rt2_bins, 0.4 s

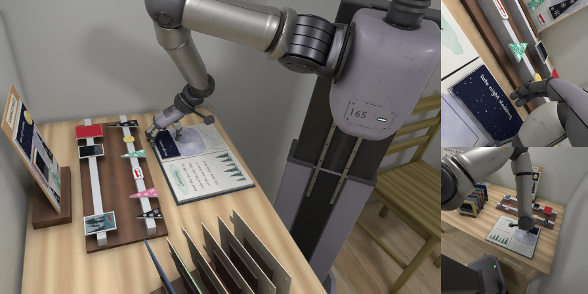R 50 -483 23, -11 -11 -99, 68 -73 0, 63, tips 13 1 104, 20 78 105, 5 77 105, -9 34 55. Base. Camera 764 -127 623, -77 -20 -61, -33 94 11

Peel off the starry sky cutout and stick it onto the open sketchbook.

0 128 128 134 128 128 128 53 128 128 128 128 128 128 128 128 128 128 128 128 128 128 128
